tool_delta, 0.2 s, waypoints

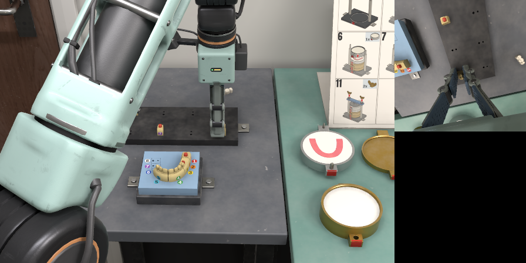R 20 661 804, 0 100 1, 5 -1 100, 15. Base. Camera 701, -2 65 76, 100 3 0

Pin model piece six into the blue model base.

R500500479500500500494 B500500500
